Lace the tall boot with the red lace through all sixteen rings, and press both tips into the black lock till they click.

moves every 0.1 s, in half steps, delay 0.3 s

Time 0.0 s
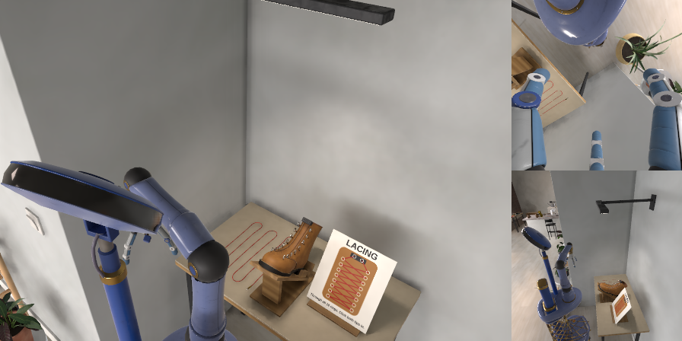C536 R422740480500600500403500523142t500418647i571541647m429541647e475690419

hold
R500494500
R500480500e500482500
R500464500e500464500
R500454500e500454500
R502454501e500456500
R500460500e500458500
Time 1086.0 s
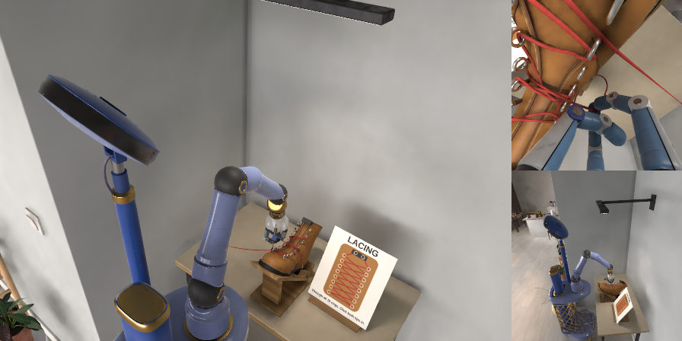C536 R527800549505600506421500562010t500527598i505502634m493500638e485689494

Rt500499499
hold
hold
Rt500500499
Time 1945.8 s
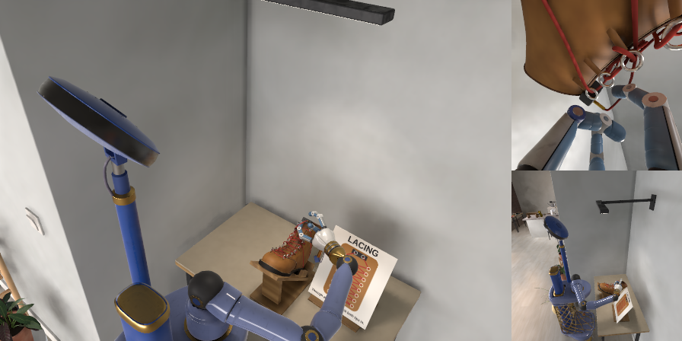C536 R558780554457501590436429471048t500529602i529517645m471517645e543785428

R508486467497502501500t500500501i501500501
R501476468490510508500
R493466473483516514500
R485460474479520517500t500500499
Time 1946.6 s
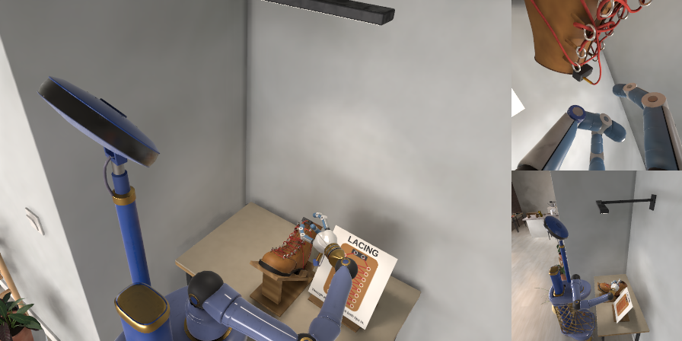C536 R558770541470511595442419491051t500529602i531518647m469518647e537769411

R484468497477520518500
R485472500477520518500
R485474504477522518500t500500499
R486476507477522518500
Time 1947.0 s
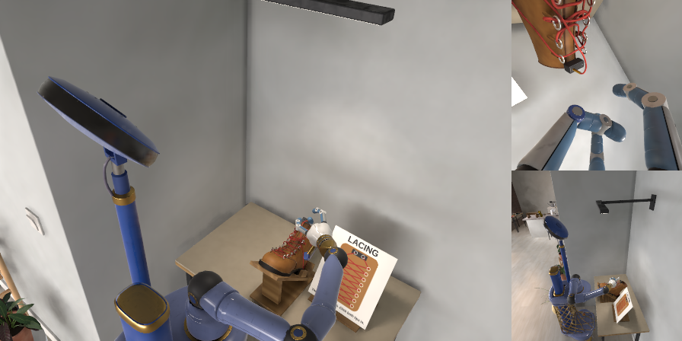C536 R554763539483525595454412515051t500529603i531518647m469518647e530747406

R484476510477522518500
R484476510478520519500
R483476512477520518500t500500501
R485476513477522518500
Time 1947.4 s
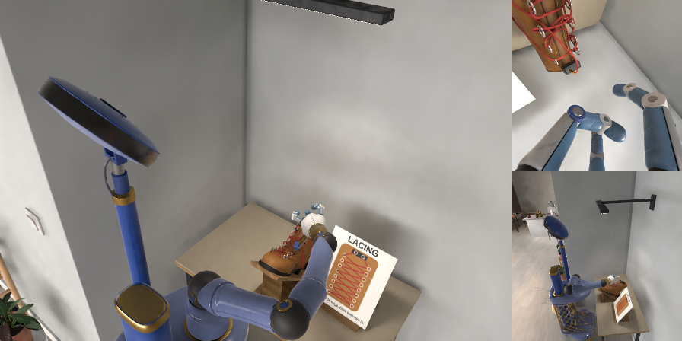C536 R551757541495541591473412539051t500529602i531518647m469518647e522723410

R485476515477522516500
R483476512477520516500t500500499
R486478511480518515500
R490484508485514513500
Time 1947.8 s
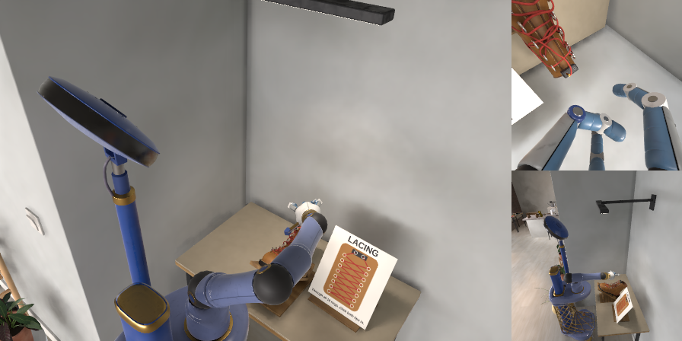C536 R548753544502556583492417556051t500529603i531518647m469518647e510703420

R493492506490508508500t500500501
hold
R499498502
hold
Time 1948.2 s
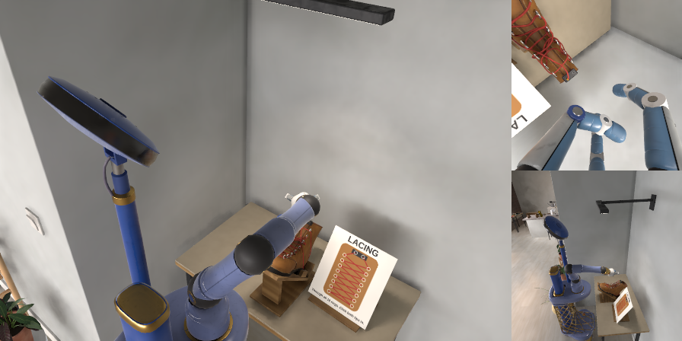C536 R546750545505564577504423564051t500529602i531518647m469518647e501693430

Rt500500499
Rt500499499
R500502500499502502500
R498504504500506504500
R497508507499508508500t500500501
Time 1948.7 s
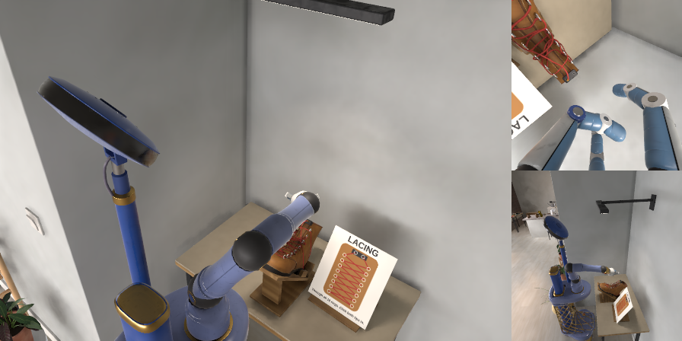C536 R546750545504564576504424564051t500529602i531518647m469518647e500692430

R493512510497510512500
R492516512497514516500e503494517
R492520514495518520500t500500499e504496520
R491522516496522524500e499492526
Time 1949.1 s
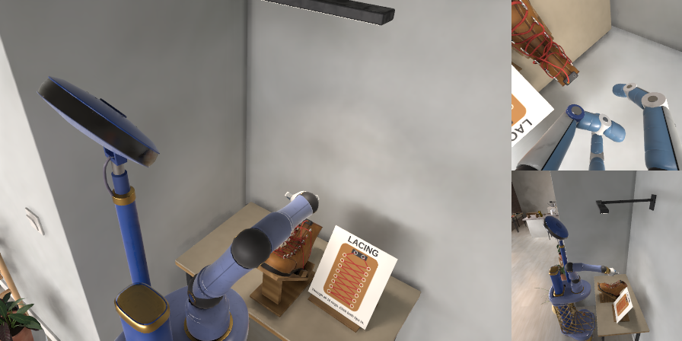C536 R545752546505566575512425565050t500528603i531518647m469518647e500691433

R487524518494526528500e494488532
R485526519493530530500t500500501e493486536
R485528519493534530500t500500501e490486537
R485530519494538532500e486486542
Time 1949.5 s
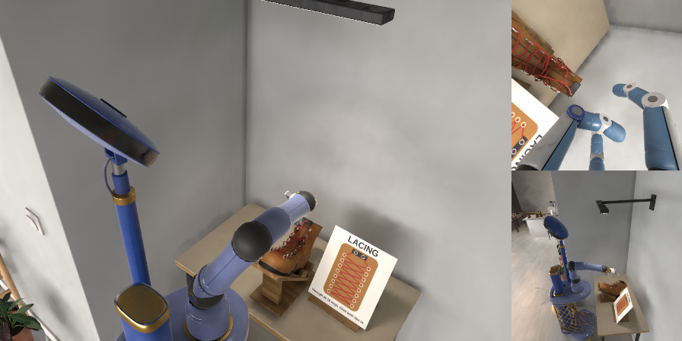C536 R543757550505569572535431563050t500528602i531518647m469518647e500689438

R483530519493542534500e482486545
R484528521493546534500t500500499e479486546
R485524519495550535500e475484546
R483520519498556534500e466484546
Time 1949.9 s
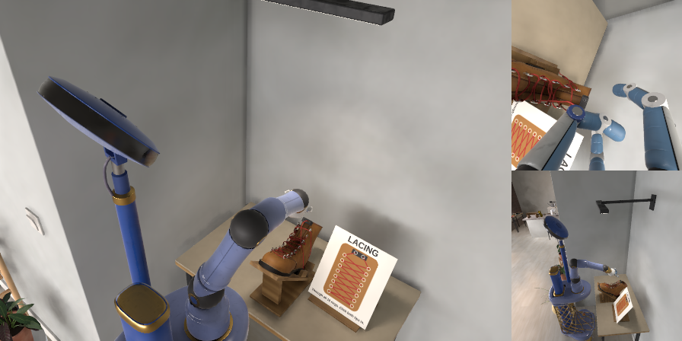C536 R540763554507574567566446552050t500528603i531518647m469518647e497687447

R484516517500560535500t500500501e461484544
R484512517504562535500t500500501e457486542
R486506518507564534500e451488540
R486498516511568534500e446488537
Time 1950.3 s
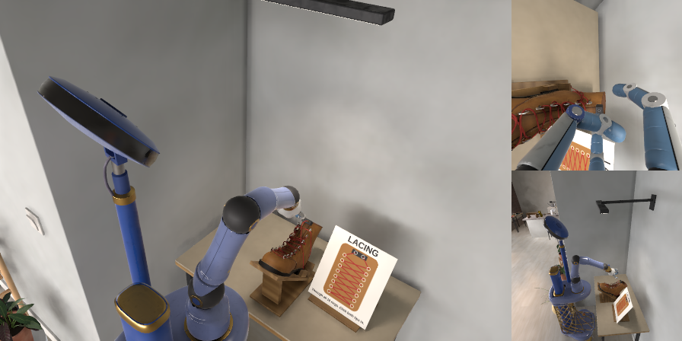C536 R536768558513577562593468520050t500528602i531518647m469518647e491683456

R486490516516570533500t500500499e440490532
R486478516523574532500
R494464517531566525500
R513452510529538504500e443496505
